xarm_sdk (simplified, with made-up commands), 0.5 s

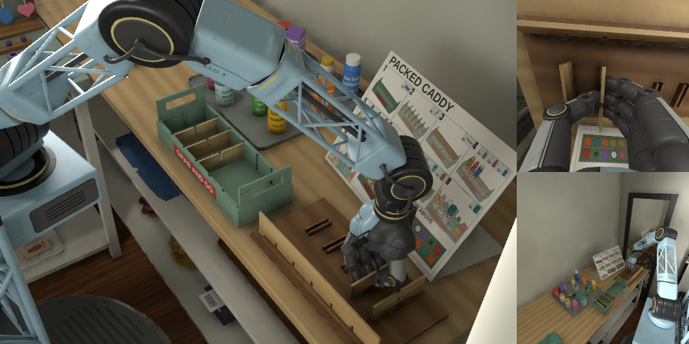R 458 -584 851, 2 6 -100, 18 98 6, 0, tips 0 -14 175, 30 9 178, 0 9 178, -30 9 177. Base. Camera -224 -967 1778, 52 53 -67, 72 -70 0
arm.set_servo_cartesian([458.4, -583.7, 851.1, 176.4, 0.3, 169.5])
arm.set_gripper_position(0)
arm.move_thumb(0.0, -14.2, 175.0)
arm.move_index(30.3, 9.0, 178.0)
arm.move_middle(0.0, 8.8, 177.9)
arm.move_ring(-30.3, 9.0, 177.3)
base.move(0.0, 0.0, 0.0)

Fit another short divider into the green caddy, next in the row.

arm.set_servo_cartesian([459.5, -551.9, 891.8, 176.2, -0.1, 169.5])
arm.move_thumb(0.0, 8.6, 163.4)
arm.move_index(30.3, -3.0, 172.0)
arm.move_middle(0.0, -5.2, 171.9)
arm.move_ring(-30.3, -1.9, 172.3)
